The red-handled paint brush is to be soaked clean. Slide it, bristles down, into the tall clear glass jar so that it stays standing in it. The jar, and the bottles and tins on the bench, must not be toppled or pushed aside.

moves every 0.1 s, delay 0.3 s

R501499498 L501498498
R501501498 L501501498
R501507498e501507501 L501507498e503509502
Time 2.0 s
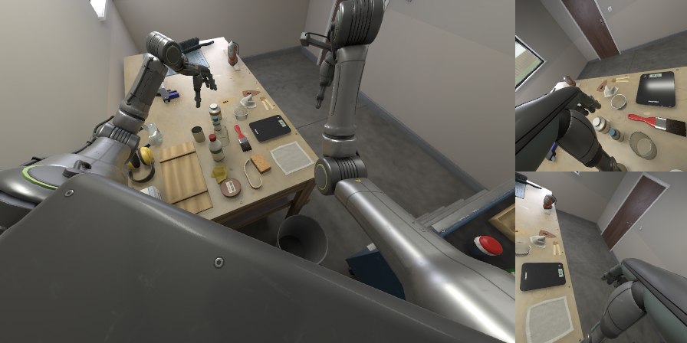C558 R556588387500600500536500593114t518487647i525624648m505625649r485625645l467623622e556600310 L444616425500600500464500407114t518513647i525376648m505376649r485375645l467377622e390603340

R501516498e501516501 L500516498e503518502
R500525498e501524500 L500524499e503526501
R500530499e499528499 L500529499e504529500
R500529499e499528499 L501529499e504529500
R501527498e500526499 L501527498e504528500
R501523497e501523501 L501522498e503525501
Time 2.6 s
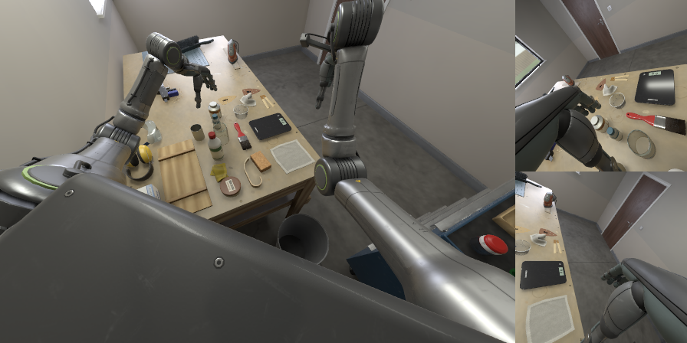C558 R556588387500600500536500593114t518487647i525624648m505625649r485625645l467623622e556600310 L443617425500600500464500407114t518513647i525376648m505376649r485375645l467377622e391603340

R501522497e502523501 L501521498e503524502
R501522498e502523501 L501521498e503525502
R501522499e502522502 L501521498e503525502
R501517499e503519504 L500517498e502522504
R501509498
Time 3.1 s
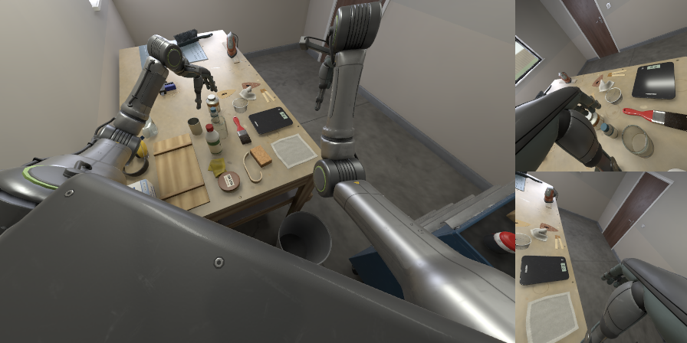C558 R556590387500600500536500593114t518487647i525624648m505625649r485625645l467623622e555602309 L444618425500600500464500407114t518513647i525376648m505376649r485375645l467377622e391605339

hold
hold
L501499498
hold
R500500499
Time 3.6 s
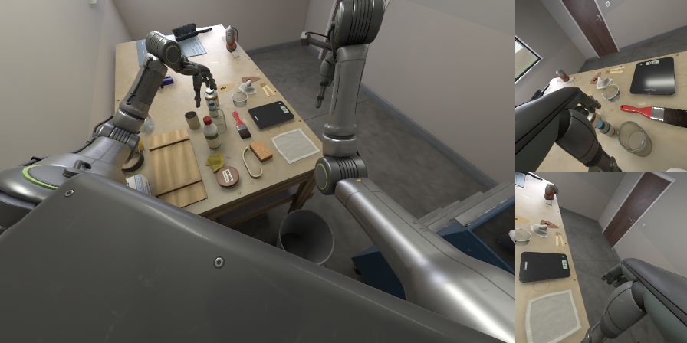C558 R556588387500600500536500593114t518487647i525624648m505625649r485625645l467623622e556599310 L443616425500600500464500407114t518513647i525376648m505376649r485375645l467377622e390603339

hold
Lr500501500
Li501500500m501500500r500521501l501506503
Li502500500m502500500r501556487l503537507
Li503500500m502500500r503572452l508570486
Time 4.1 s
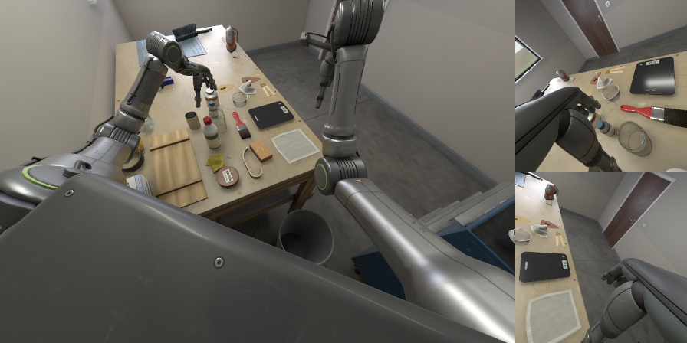C558 R556588387500600500536500593114t518487647i525624648m505625649r485625645l467623622e556599310 L444617425500600500464500407114t518513647i525376648m505376649r485375645l467377622e391603340

Lm502500500r503548440l508566452
Lr502518456l503533447
Ll500503468
Lr500500497l501499492
L501499499t500499500i500504501m500501500r500499495l501500495
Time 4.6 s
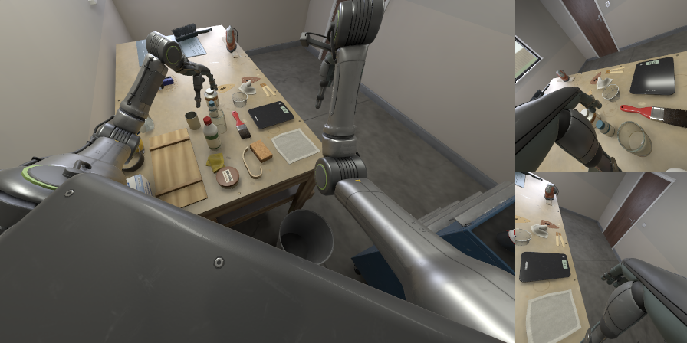C558 R556588387500600500536500593114t518487647i525624648m505625649r485625645l467623622e556599310 L444616425500600500464500407114t518513647i528376649m507376649r488451600l474449607e391603340

L510500506500505500500t500495501i500507501m500505500
L520502515500510500500t500492501i500510500m500508500
L530506524500516500500t500491501i500510500m500510500
L536511529501520500500t500490500i500509500m500510500
L536516529501522500500t500490500i500510500m500511500
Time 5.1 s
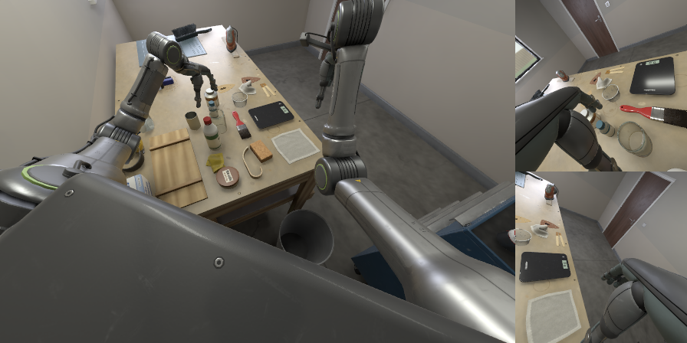C558 R556588387500600500536500593114t518487647i525624648m505625649r485625645l467623622e556600310 L444617426500600500462500407114t518511647i528381649m508377649r488452580l475454572e392603340

L534520526501522500500t500489500i500510500m500511500
L529525522501522500500t500489500i500511500m500511500
L525530519501523500500t500489500i500510500m500510500
L521535516501523500500t500490500i500511500m500510500
L518539514501522500500t500490500i500505500m500511500
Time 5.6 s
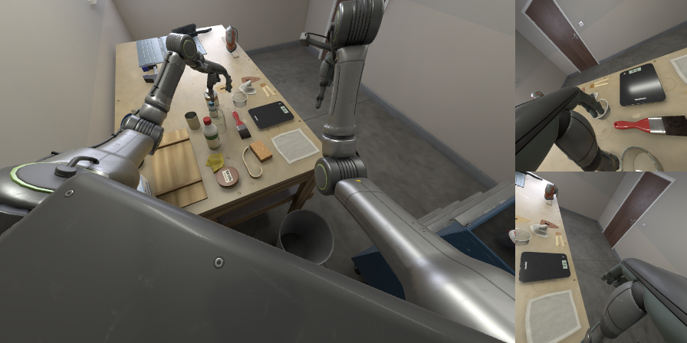C558 R556588387500600500536500593114t518487647i525624648m505625649r485625645l467623622e555599309 L458623438500600499437499423081t518495648i528397649m508394649r488452579l475454571e409603349

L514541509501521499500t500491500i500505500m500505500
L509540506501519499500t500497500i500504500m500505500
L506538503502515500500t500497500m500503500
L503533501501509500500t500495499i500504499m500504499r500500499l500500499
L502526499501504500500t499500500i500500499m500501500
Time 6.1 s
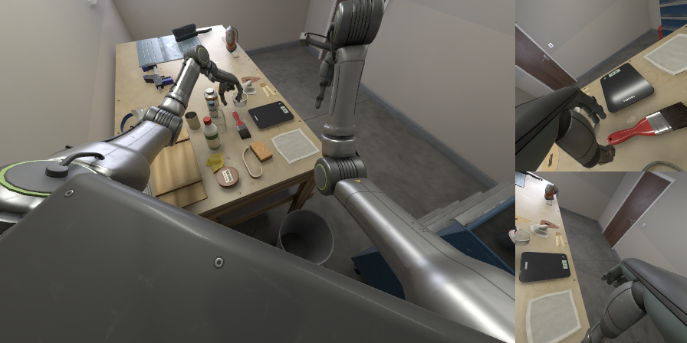C558 R556588387500600500536500593114t518487647i525624648m505625649r485625645l467623622e555600309 L468639446500600499414499450050t518478648i528410649m508410649r488452579l475454571e424599356

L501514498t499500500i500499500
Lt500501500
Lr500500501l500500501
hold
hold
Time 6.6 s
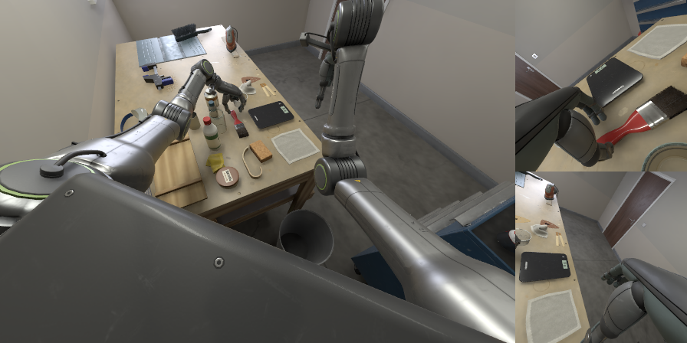C558 R556588387500600500536500593114t518487647i525624648m505625649r485625645l467623622e555600309 L469654448500600500407500463044t518476648i528414649m508413649r488452578l475454570e431596359

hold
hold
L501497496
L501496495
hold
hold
